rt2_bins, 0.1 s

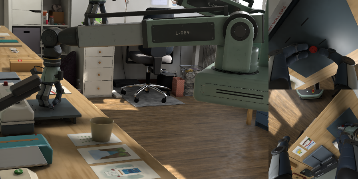R 612 31 306, 0 0 -100, 0 100 0, 126, tips 0 -75 146, 12 74 147, -12 74 147. L 657 276 37, 0 0 -100, 0 -100 0, 25, tips 0 22 130, 12 -20 131, -12 -20 131. Camera -162 1583 486, 35 -91 -24, -92 -38 6

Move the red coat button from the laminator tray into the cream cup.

0 128 128 128 128 128 128 0 128 128 128 128 128 128 128 128 128 128 128 128 128 128 128 218 128 127 128 128 130 128 128 130 128
